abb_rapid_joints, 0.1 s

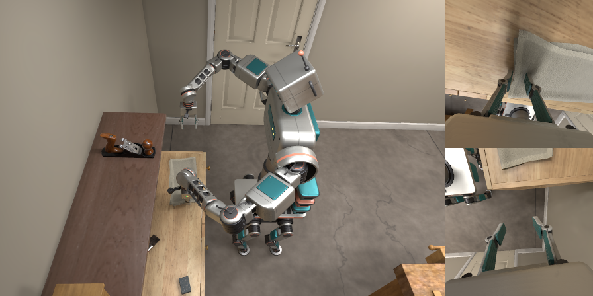R joints 100 40 -105 97 -112 96 109, 557 -240 140, 0 0 -100, 99 13 0, 70. L joints 81 41 -97 97 -120 84 37, 547 214 21, 1 -12 -99, 10 -99 13, 31. Torso joints 355. Camera 464 1065 1474, -6 -64 -76, -100 3 6
T_ROB_R: MoveAbsJ [100.1,39.6,-105.5,97.1,-112.1,96.1,109.3], vmax, fine, tool0;
T_ROB_R: g_MoveTo 70.5;
T_ROB_L: MoveAbsJ [80.6,41.1,-97.3,96.7,-119.7,84.4,37.3], vmax, fine, tool0;
T_ROB_L: g_MoveTo 31.2;
Set_torso [354.7];

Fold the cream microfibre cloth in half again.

T_ROB_R: MoveAbsJ [100.1,39.6,-105.5,97.1,-112.1,96.2,109.2], vmax, fine, tool0;
T_ROB_L: MoveAbsJ [80.4,40.4,-97.5,96.3,-119.9,84.5,37.7], vmax, fine, tool0;
T_ROB_L: g_MoveTo 27.5;
